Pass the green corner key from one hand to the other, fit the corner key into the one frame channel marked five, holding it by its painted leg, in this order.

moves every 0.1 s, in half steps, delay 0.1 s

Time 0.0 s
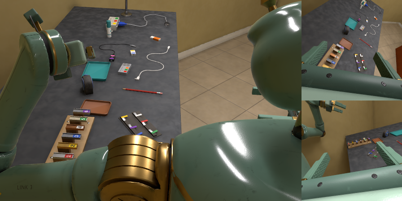C535 R573607399402507517517499598110e646661350 L455586411493549587596480519110e427621342

hold
R499498501501498499500 L501498501
R494498505502496496460 L504498504500502503460
R486496515502494490460 L512496511498504504460e491478492
R479492521505490485479 L517494517497506505463e486466491
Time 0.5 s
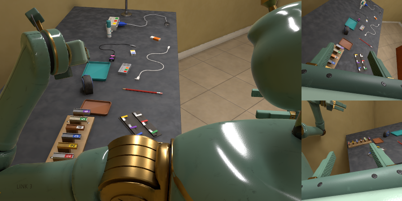C535 R572607400402509515515498599070e646660352 L455586411493549587597481518070e427620342

R473490530507486481500 L524490524497508508500e486456499
R465488536508484476500 L534488532498512510500e487448503
R464486540509482474500 L540484539498514513500e487434506
R464486540510480472500 L543484542498516515500e489416502
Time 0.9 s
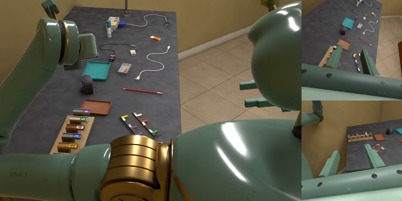C535 R566605407403523505503491600060e647650366 L462584418496551586599488512044e424611341

R464486540510480472500 L546482545496518517500
R465486542509482474500 L546482545495518515500
R465484542509482474500 L544482544496516514500
R465484542510480472500 L547482544496516514500
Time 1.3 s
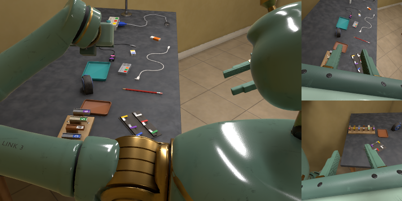C535 R558602416410542493486486598060e644632383 L471581428499554584600501501044e422585338

R465486542510480472500 L544484544496518514500
R466486543511482474500 L540486539498516513500
R468486539510484475500 L535486533499514511500
R473488532508486479500 L528488526500512508500
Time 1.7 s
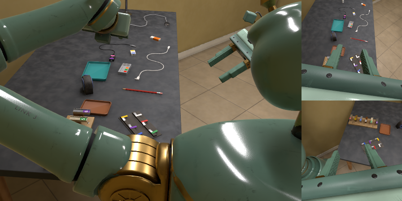C535 R550599426422560484468483593060e636611394 L480578437502557582599511490044e430561339

R480490526507490483500 L522490518500508506500
R488492516505494490500 L513494512498506504500
R493494507503496495500
R499498501 L503496500
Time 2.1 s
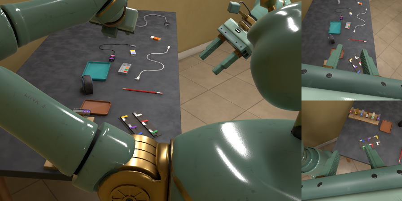C535 R546597430430568481459484590060e628598397 L484576441504558581598515485044e434554343

hold
hold
L501500499
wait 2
R500506500 L500506500
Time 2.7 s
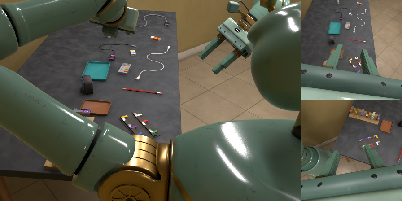C535 R546597431430569481459484590060e628597397 L484576441504558581598515484044e434554343

R500516500e508510503 L500516500e500514500
R500528503e514518509 L499528501e501524501
R500538503e516530512 L500536503e501534501
R501542501499500501500e518536514 L501544501e500540503
